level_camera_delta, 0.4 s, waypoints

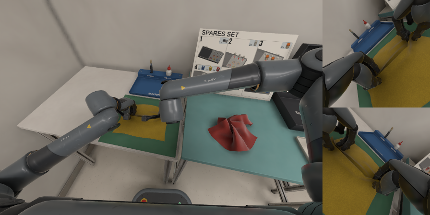R 9 489 338, -1 100 1, -3 -1 100, 0, tips 18 44 121, 25 59 124, 6 60 123, -14 43 56. L -156 489 360, -1 100 1, -34 0 -94, 11, tips 17 -34 123, 25 -64 124, 6 -59 124, -13 -41 62. Base. Head 2 50. Camera 1257, 0 77 64, 100 0 0

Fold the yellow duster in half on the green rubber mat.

R500501500500500500500t502521490i499486495m500490495r500500500 L501505505494500502535t500522501i502481501m500481501r500500504 B500500500
